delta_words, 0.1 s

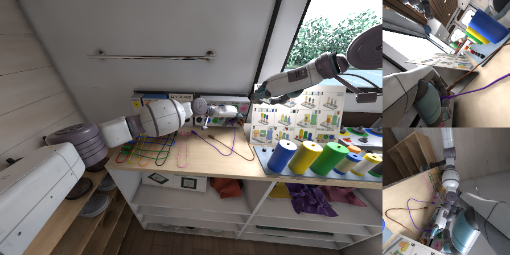R 278 201 445, 6 77 64, -100 1 8, 14, tips 24 34 133, 26 82 135, 9 54 93. L 232 398 604, 48 79 39, -86 50 4, 1, tips 26 -43 134, 27 -71 136, 9 -56 79. Base. Head 0 35. Camera 454, 0 58 81, 100 0 0

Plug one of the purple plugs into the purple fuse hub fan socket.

R right 0 open 1t500500500i500500500m500500501 L left 11 up 19 near 5 tipaway 0 open 1t500500499i500499499m500500499 B500500500
